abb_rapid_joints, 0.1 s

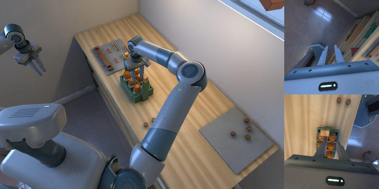R joints 111 16 -111 88 -69 77 13, 637 -37 200, 0 0 -100, -79 61 0, 42. L joints 100 80 -79 117 -78 108 -51, 443 481 258, 0 0 -100, 100 0 0, 24. Torso joints 728. Base. Camera 12 -298 1034, 52 19 -83, 35 -94 0
T_ROB_R: MoveAbsJ [111.1,16.1,-110.5,87.6,-68.9,76.9,13.2], vmax, fine, tool0;
T_ROB_R: g_MoveTo 41.7;
T_ROB_L: MoveAbsJ [100.4,80.1,-78.8,117.4,-78.3,107.9,-50.5], vmax, fine, tool0;
T_ROB_L: g_MoveTo 23.7;
Set_torso [727.7];
Set_base [0.0,0.0,0.0];

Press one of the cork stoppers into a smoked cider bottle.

T_ROB_R: MoveAbsJ [110.8,17.3,-110.0,81.2,-68.1,80.1,6.2], vmax, fine, tool0;
T_ROB_L: MoveAbsJ [100.4,80.0,-78.8,117.3,-78.3,107.9,-50.5], vmax, fine, tool0;
Set_base [0.0,0.1,0.0];
